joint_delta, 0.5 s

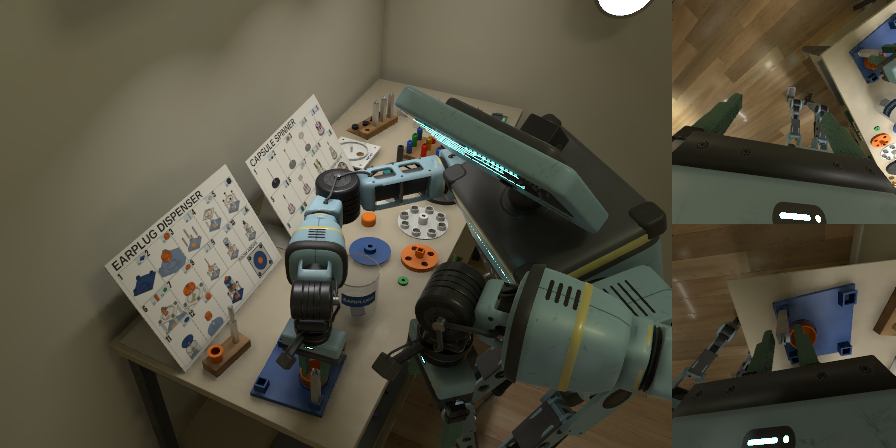R joints 114 4 -89 77 -92 91 16, 514 38 124, -1 -1 -100, 84 -55 0, 28. L joints 11 134 36 113 134 -85 41, 398 291 356, 0 -1 -100, 0 -100 1, 110. Torso joints 409. Base. Camera 642 699 1048, -19 -75 -63, -97 24 1

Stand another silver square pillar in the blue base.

R534597532621534541542507
